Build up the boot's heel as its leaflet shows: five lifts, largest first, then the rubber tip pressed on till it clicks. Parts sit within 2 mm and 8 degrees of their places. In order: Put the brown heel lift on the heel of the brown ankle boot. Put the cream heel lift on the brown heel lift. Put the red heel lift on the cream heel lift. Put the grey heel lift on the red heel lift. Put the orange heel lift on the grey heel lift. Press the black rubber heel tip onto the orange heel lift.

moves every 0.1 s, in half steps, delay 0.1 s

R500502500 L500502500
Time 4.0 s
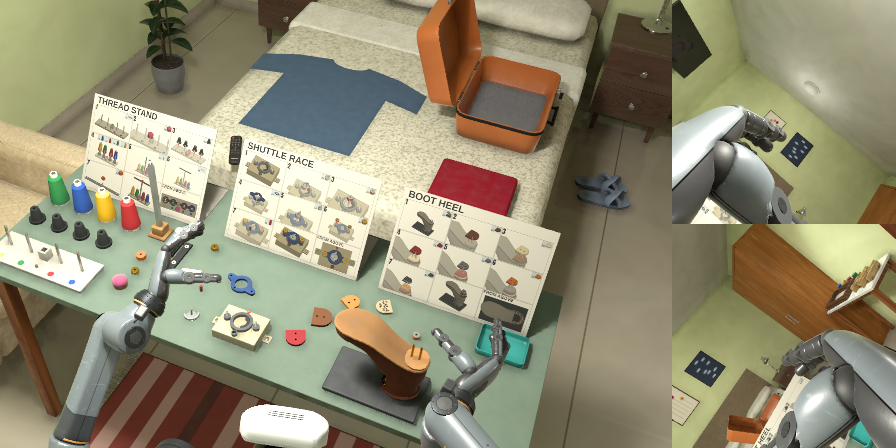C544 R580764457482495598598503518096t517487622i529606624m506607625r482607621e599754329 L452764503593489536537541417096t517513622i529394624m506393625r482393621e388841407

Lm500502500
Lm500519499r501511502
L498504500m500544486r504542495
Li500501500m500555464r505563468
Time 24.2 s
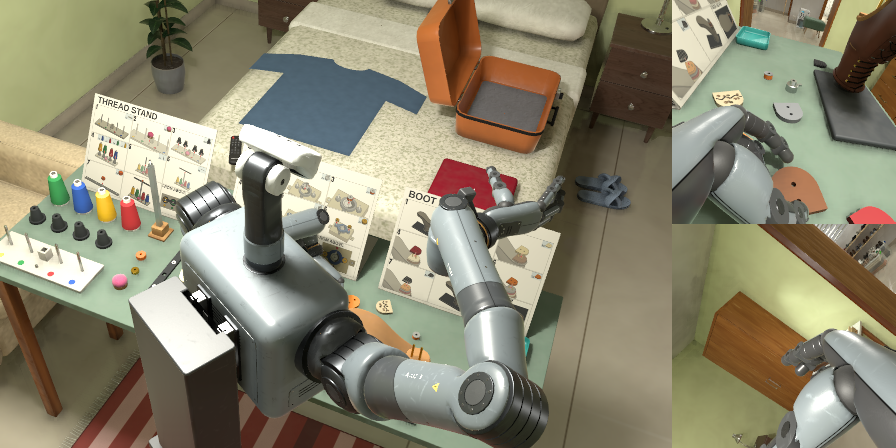C544 R598699491526495597597503474096t517487622i529606623m506607625r482607621e562689368 L517870557483567427401488512025t517483623i526425625m506456575r487460567e454795537

hold
hold
hold
hold
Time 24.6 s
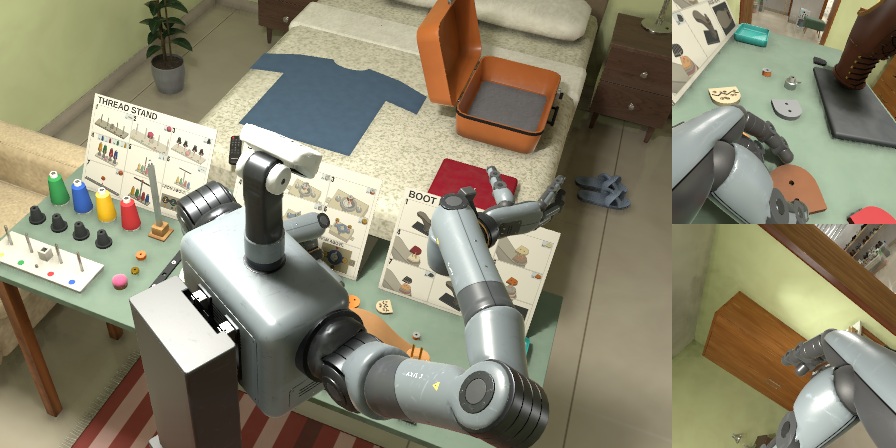C544 R599699492526495597597503474096t517487622i529606623m506607625r482607621e562689368 L518871557483567427401488512025t517483623i526425625m506456575r487460567e454796536

L501504502
L501506502
L499510503500498500500
L498512501
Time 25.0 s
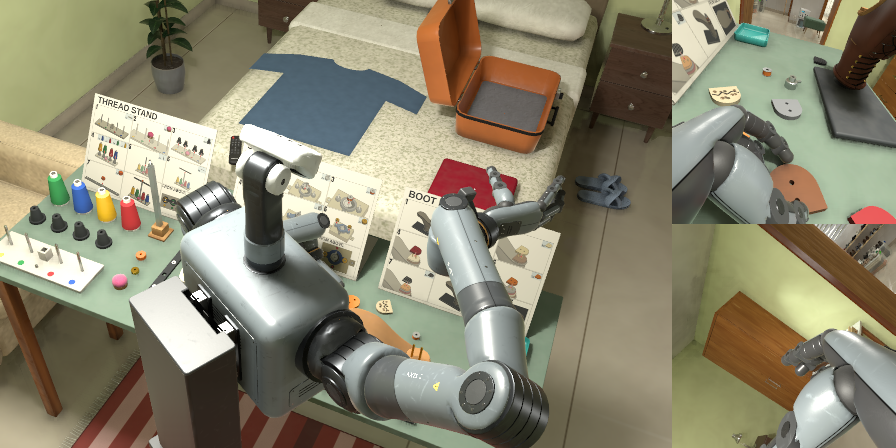C544 R599699492526495597597503474096t517487622i529606623m506607625r482607621e562689368 L517872557484567427401488511025t517483623i526425625m506456575r487460567e455796536

L498514501
L500512500
hold
Lt499500500
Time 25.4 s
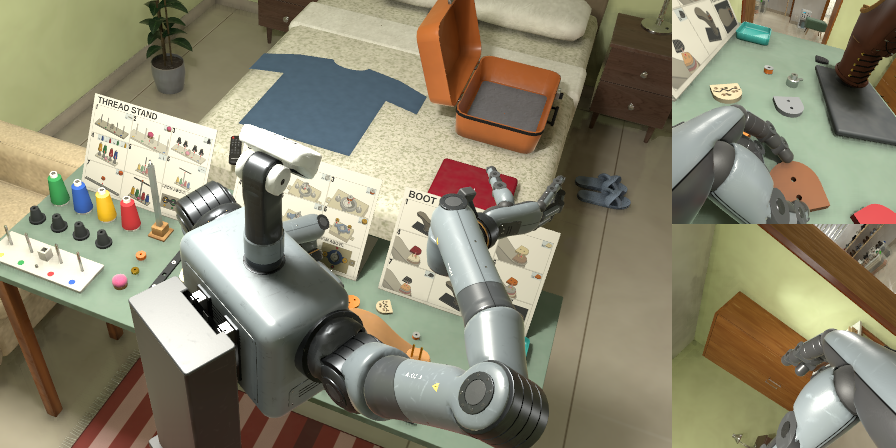C544 R598699491526495597597503474096t517487622i529606623m506607625r482607621e562689368 L518873557484567427401488511026t518483624i526425625m506456575r487460567e456796536

hold
hold
Lt499495500i500504500
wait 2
Lt499495500i499504500
Lt499495500
Lt499495500i500505500
Lt499494500
Li500506500
Lt499494500
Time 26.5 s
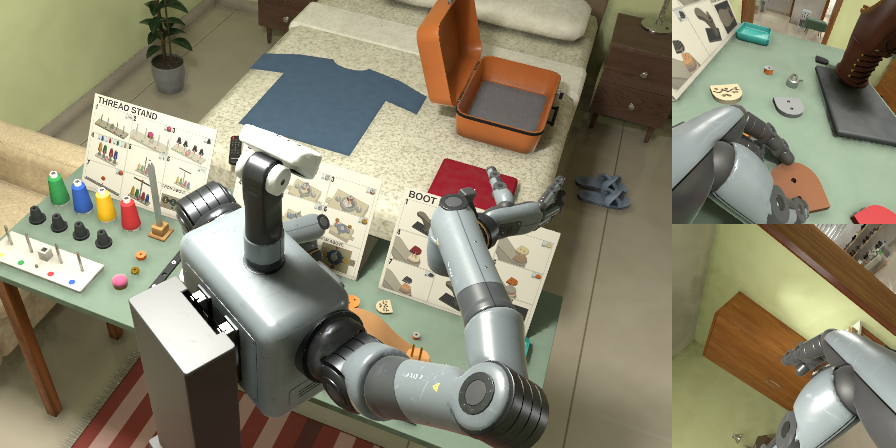C544 R599699491526495597597503474096t517487622i529606623m506607625r482607621e562689368 L518873557484567427401488511021t518479624i526428625m506456575r487460567e456796536

Lt498493499i499506499
Lt499495499i500504499
Lt499490498i499509498m500500498r500500498
Lt500485496i499514496m500500497r500500497
Lt500484496i499515496r500500497
Lm500500497r500500497
Lm500500497r500500497
Lm500500497r500500497
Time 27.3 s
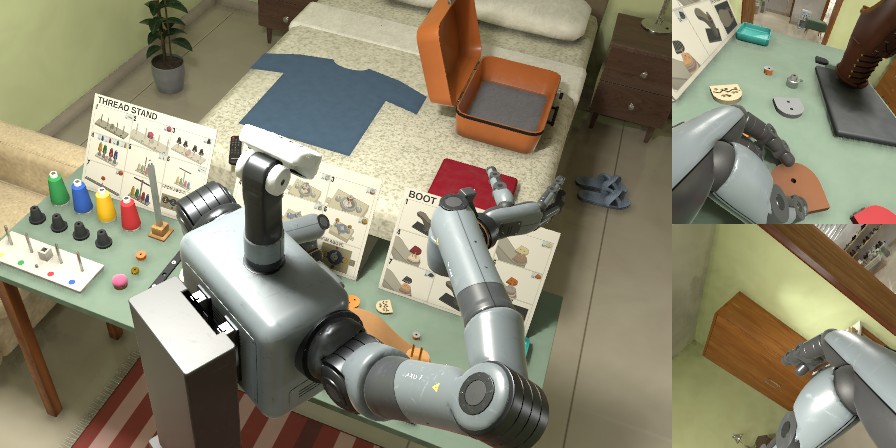C544 R599699491526495597597503474096t517487622i529606623m506607625r482607621e562689368 L518872557484567427401488511019t518478624i526430625m506456572r487460563e456796536

hold
Lm500500497r500500497
L498498501
L498478501
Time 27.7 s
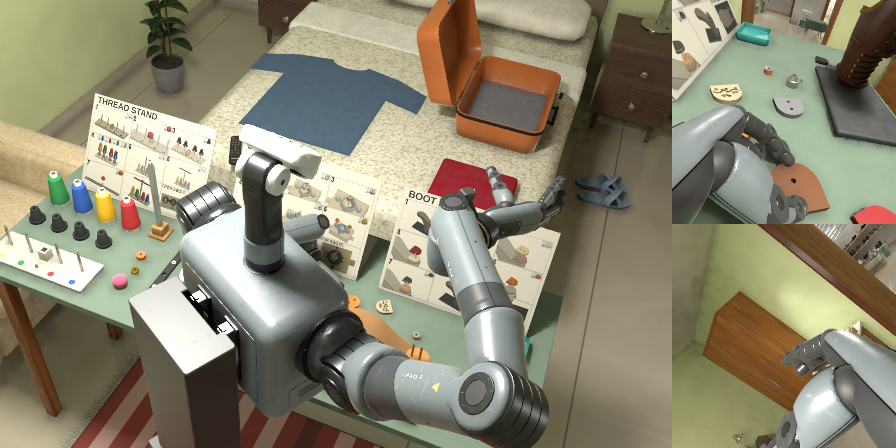C544 R599699491526495597597503474096t517487622i529606623m506607625r482607621e562689368 L518872557484567427401488511019t518478624i526430625m506456568r487460559e456796536

L513456494t501486497i499513497m500500497r500499498
L533442481496498501500t501491498i499509498
L550440467493498500500t502489498i499511497m500500497r500499499
L566446458491498501500t502488498i499512497m500499498r500499499
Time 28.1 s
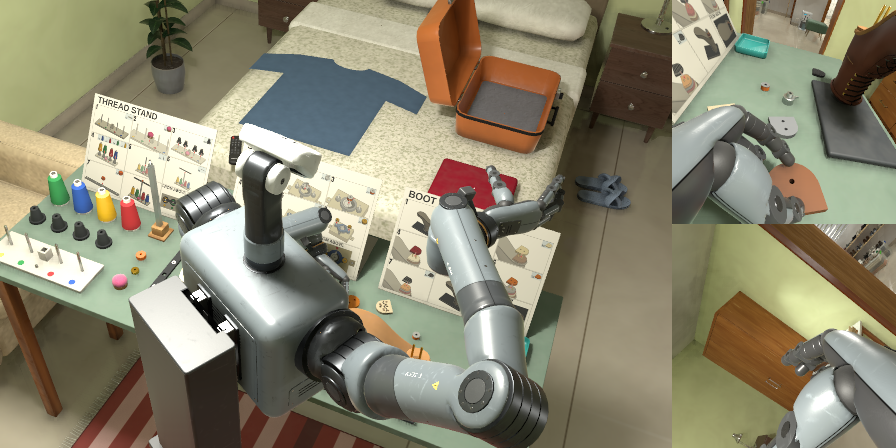C544 R598699492526495597597503475096t517487622i529606623m506607625r482607621e562689368 L522862554485566426401488510018t515478624i526430625m506456565r487459557e451797534

L575450455489500502500t503487497i499513496r500498499
L579448457489502502500t503485497i499514496
L579448459489506502500i499515496
L581446463492508503500t503487497i499513497
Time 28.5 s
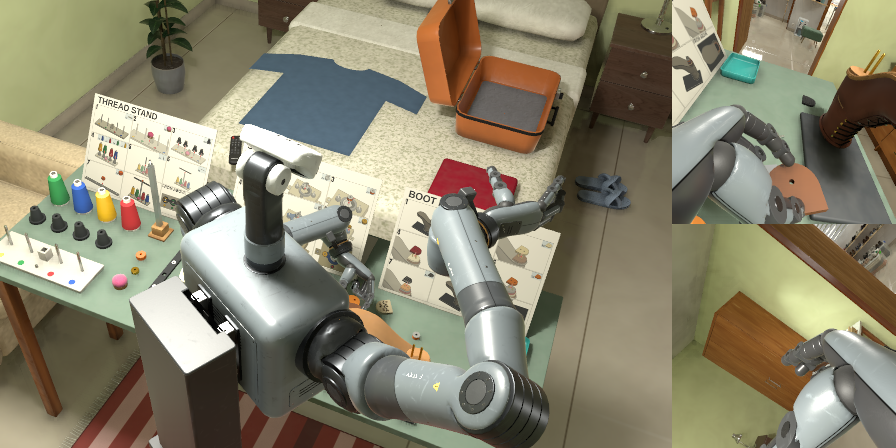C544 R599699492526495597597503474096t517487622i529606623m506607625r482607621e562689368 L538850544483560422402487512019t515478624i526430625m506455563r486457556e455798532

L582446464494510502500t502491498i499509498
L582446464496514501500t502492499i499508499m500500501r500501501
L581446463500516500500i499508498m500501502
L582444460503516498500r500501502
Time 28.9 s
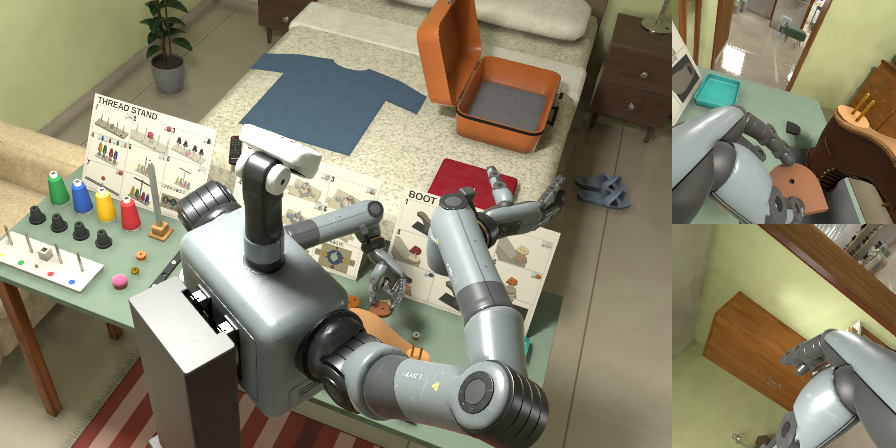C544 R599699491526495597597503474096t517487622i529606623m506607625r482607621e562689368 L555837536475556422403486522019t515478624i526430626m506455564r486457557e468796534

L575444454511516495500
L572444445516516492500
L566446437521514488500
L560450431524512486500
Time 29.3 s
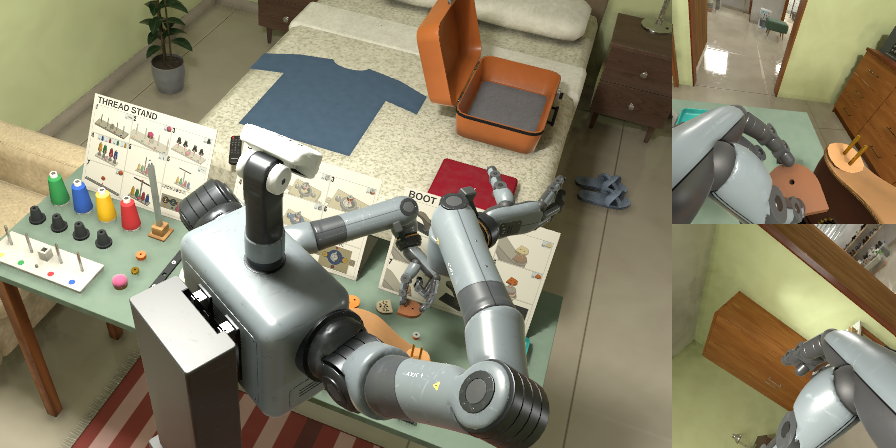C544 R599699492526495597597503474096t517487622i529606623m506607625r482607621e562689368 L573824524468566433406488533019t515478624i526430625m506456565r487458558e483791534

L549458436523508487500
L535468448519504489500
L522480464513502491500
hold
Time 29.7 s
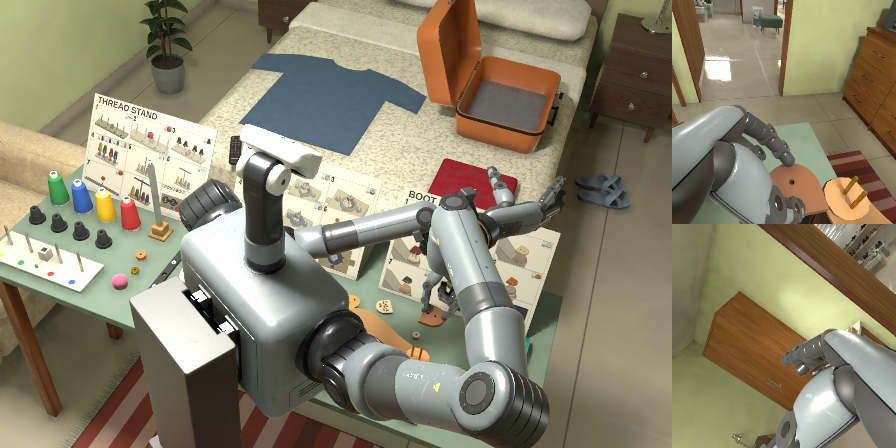C544 R599699491526495597597503474096t517487622i529606623m506607625r482607621e562689368 L581817513470577444407490536019t515478624i526430625m506456565r487458558e486791532

hold
hold
hold
L500502500
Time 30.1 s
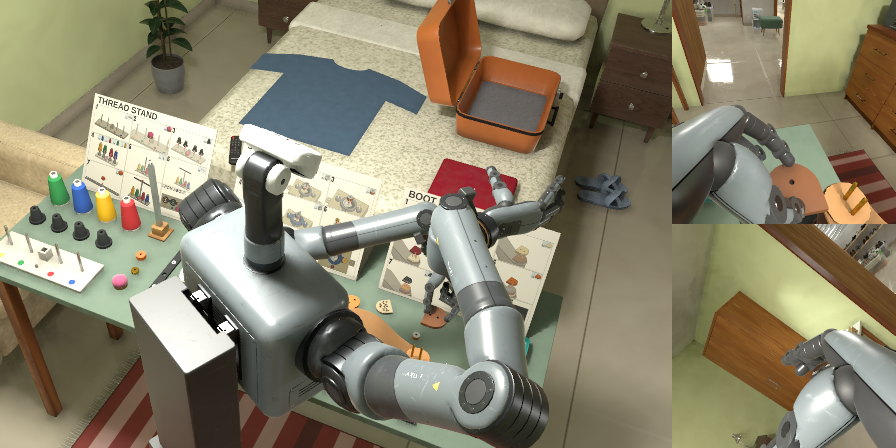C544 R599699492526495597597503474096t517487622i529606623m506607625r482607621e562689368 L581817513471578445407491536019t515478624i526430625m506456565r487458558e487791532

hold
L499502498
L499502498
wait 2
L489502481499500503500
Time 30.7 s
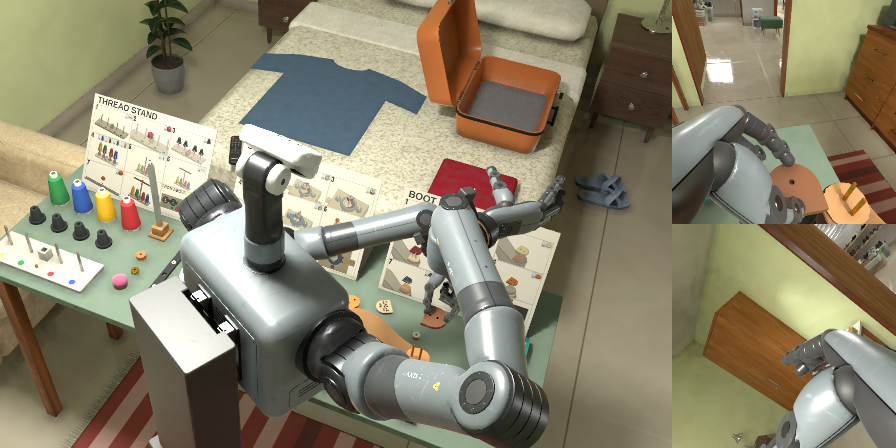C544 R599699492526495597597503474096t517487622i529606623m506607625r482607621e562689368 L581817513471578445407491535019t515478624i526430625m506456565r487458558e486791531

L478504460498498504500
L469506446498498504500e468520488
L467506443498496504500t502490498i499509498e464518493
L468508445496496505500t502491498i499508498
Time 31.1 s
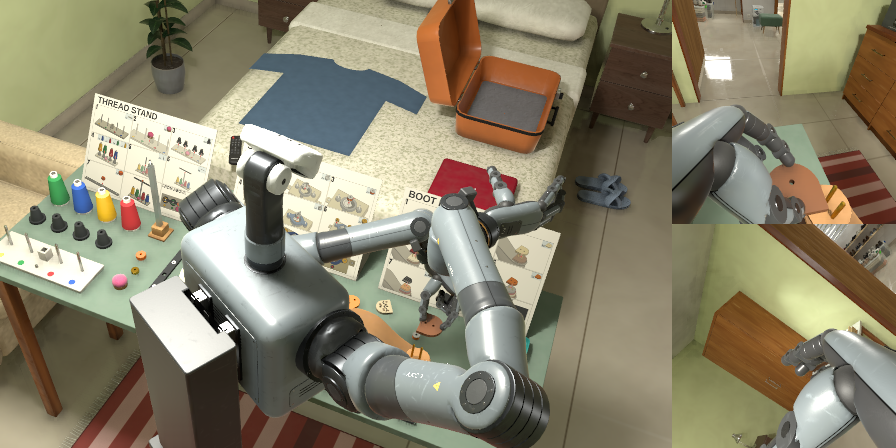C544 R599699492526495597597503475096t517487622i529606623m506607625r482607621e562689368 L577817505470577444407489535019t515478624i526430625m506456565r487458558e482794529

L471512452496498505500t502490498i499509498r500500499
L482514469t502488498i499511498m500500499
L494516487498500501500t502492499i500508499
L501516497
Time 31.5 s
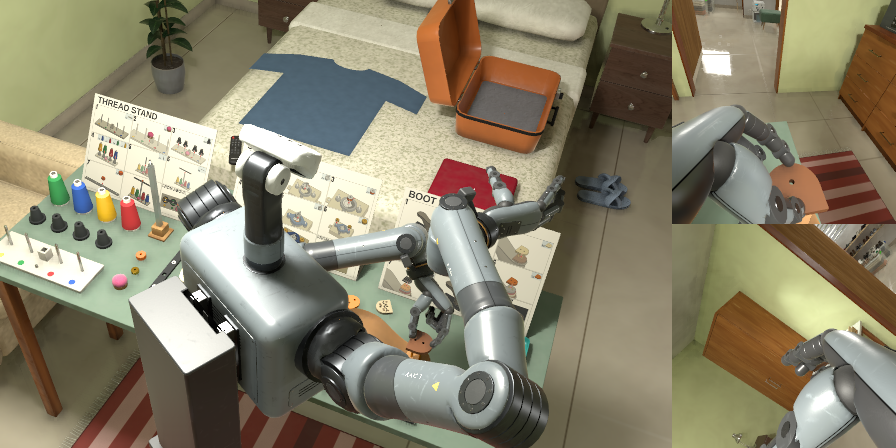C544 R598699491526495597597503475096t517487622i529606623m506607625r482607621e562689368 L571819495469575442406487533019t515478624i526430625m506456565r487458558e476798526

L500514500m500500501r500500501
hold
hold
hold
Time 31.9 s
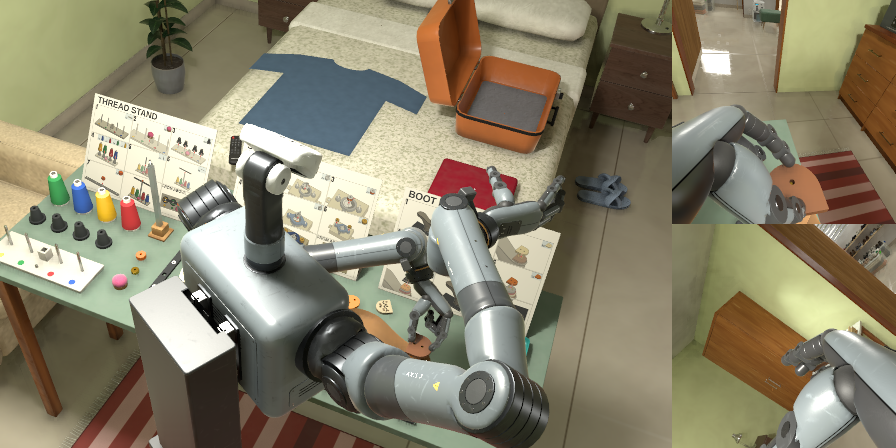C544 R599699492526495597597503474096t517487622i529606623m506607625r482607621e562689368 L571821495469575441406487533019t516478624i526430626m506456565r487458558e476798526

L500520500
L500536500
L500544500
L500542500
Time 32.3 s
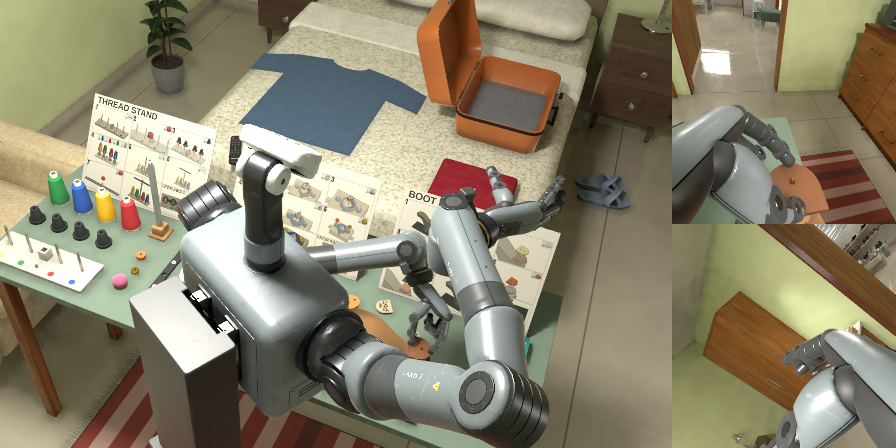C544 R599699492526495597597503474096t517487622i529606623m506607625r482607621e562689368 L571825495469575441406487533019t516478624i526430626m506456565r487458558e475798526

L500534500t501490498i499509497
L499522498t501489498i499510497m500500499r500500499
L499512498t501490498i499509497
L500506500t502492498i499507498
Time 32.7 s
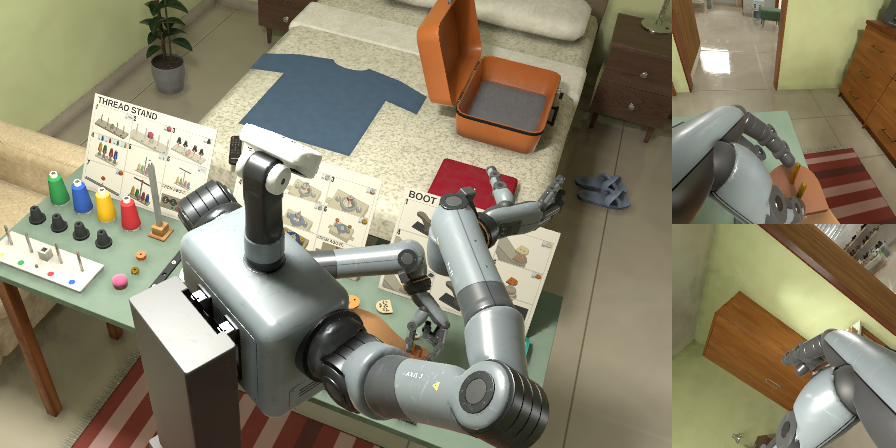C544 R599699492526495597597503474096t517487622i529606623m506607625r482607621e562689368 L571831495469575441407487533019t515478624i526430625m506456565r487458558e475799525

Lt502490498i499508498
Lt502489498i499510498
Lt502488498r500499500
Lt502492499i500507499m500500502r500500502
Lt502498499i500500499m500500506r500501505
Lt501503500i500495500m500500506r500501505
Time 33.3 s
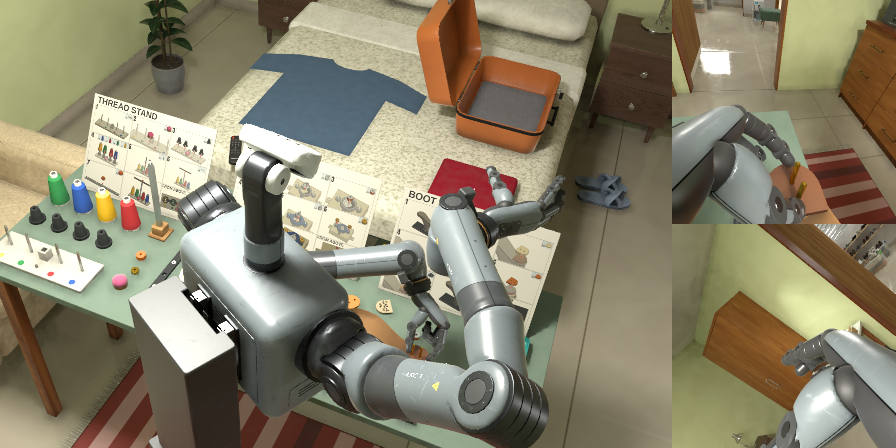C544 R598699492526495597597503474096t517487622i529606623m506607625r482607621e562689368 L571831495469575441406487533019t515479624i526430625m506456565r487458558e475799525

Lt501504500i500494500m500500506r500501506
Lt501504500i501494500m500500505r500501505
Li501495500m500500504
Lt500501500i500497500
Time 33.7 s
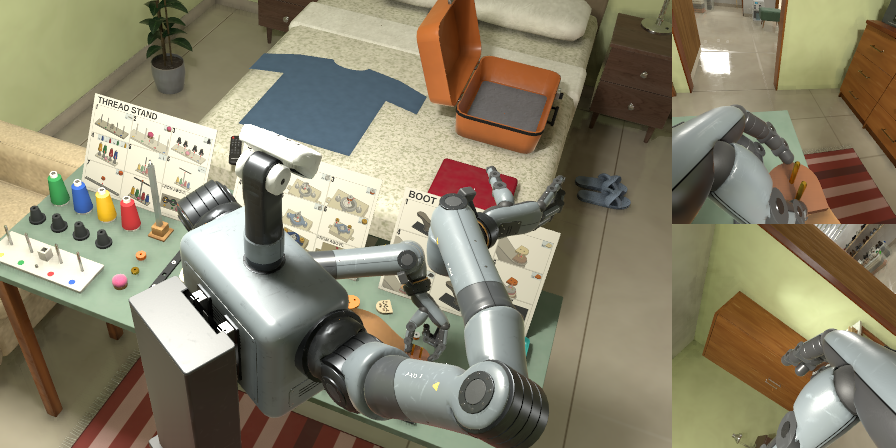C544 R599699491526495597597503474096t517487622i529606623m506607625r482607621e562689368 L571832495469575441406487533025t517482623i526425625m506456573r487460566e475799525

Li500500501
L500496500i500501500
L500492500i500502500
Lt500499500
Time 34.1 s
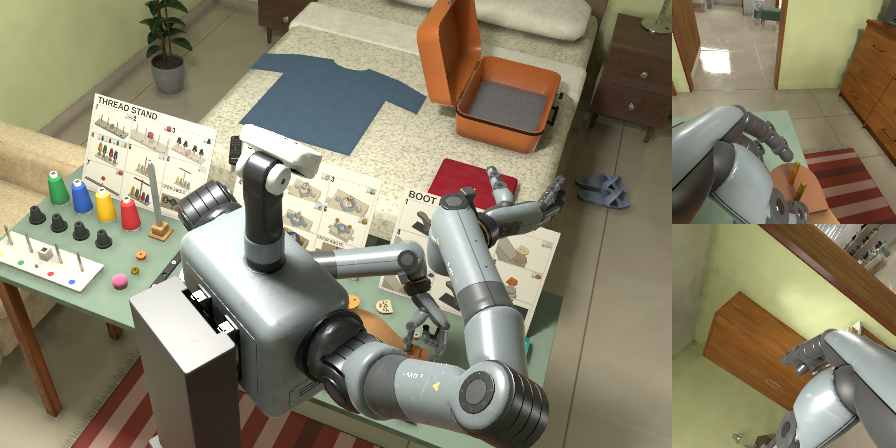C544 R599699492526495597597503474096t517487622i529606623m506607625r482607621e562689368 L571831495469575441406487533026t517483623i526424625m506456575r487460566e475799525

hold
hold
L500478500
L498452501i500501500
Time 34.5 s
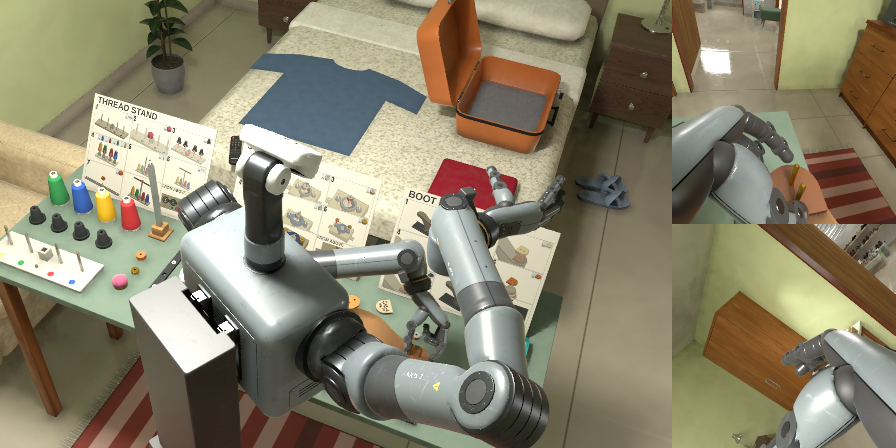C544 R599699491526495597597503474096t517487622i529606623m506607625r482607621e562689368 L571830495469575441406487533025t517482624i526425625m506456575r487460566e475799525

L490434507t500496499i500505499m500500499
L478432514498498501500t500499500i500501500m500501500
L450450533495498503500
L422472549489502505500m500500501
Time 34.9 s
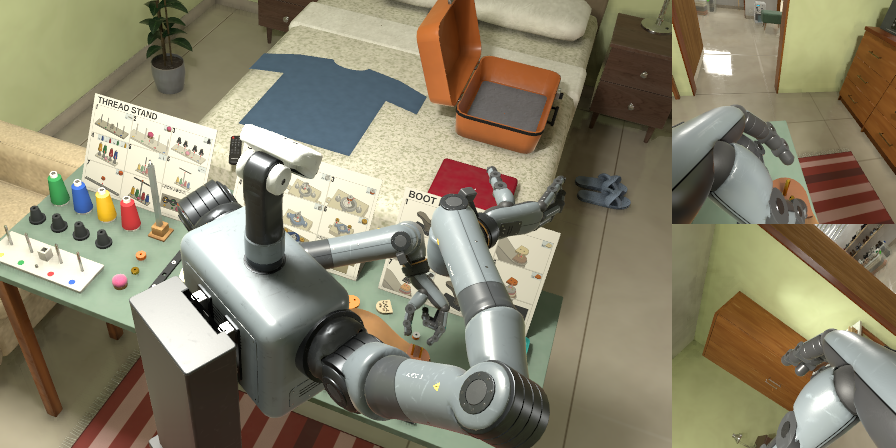C544 R599699491526495597597503475096t517487622i529606623m506607625r482607621e562689368 L568816497469574441406487532022t517481623i526427625m506456574r487460566e474798527

L411486557487506506500
L407490559488512508500e448500516
L409496558487518509500e454492521
L411504557485524510500e453474548
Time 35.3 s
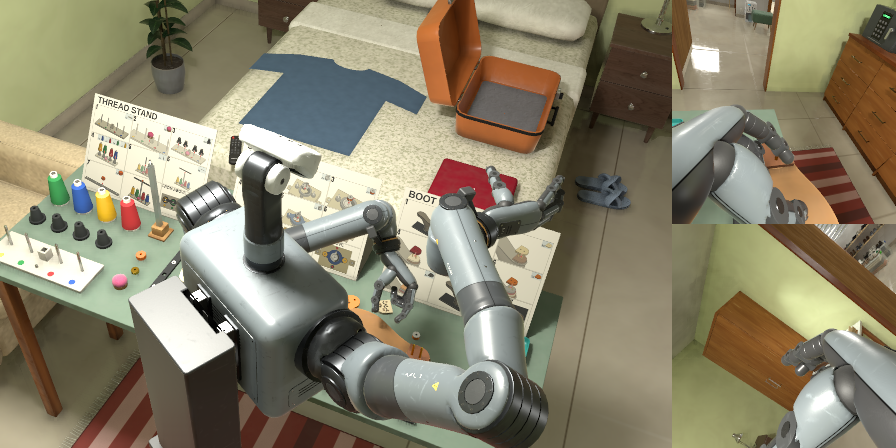C544 R598699492526495597597503475096t517487622i529606623m506607625r482607621e562689367 L548812509463568437409486538023t517481624i526426625m506456575r487460566e461799530

L411510557487528509500e452454575
L412514559487532509500e456440582
L412518559489536509500e466432578
L412522559491536508500e474428573
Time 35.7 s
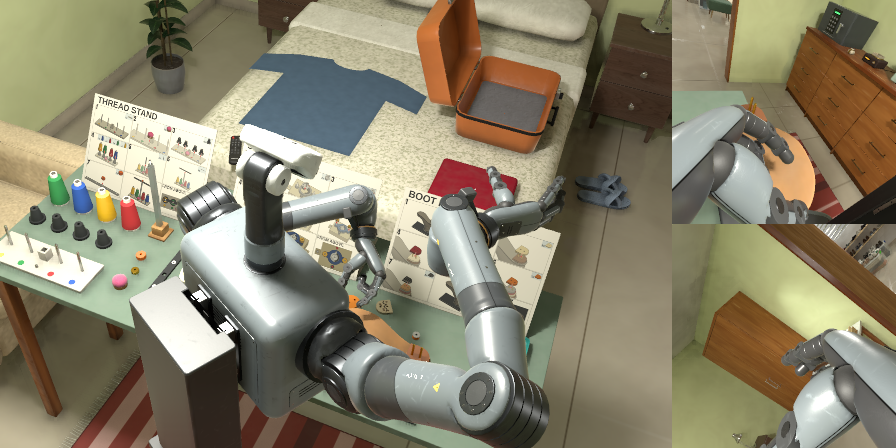C544 R599699492526495597597503475096t517487622i529606623m506607625r482607621e562689367 L528813521446560441420485558023t517481624i526426625m506456575r487460566e450791543

L412528556494538506500e479428562
L414532555496538505500e485428553
L414536555498538501500e486430548
L415538557501536497500e487432542
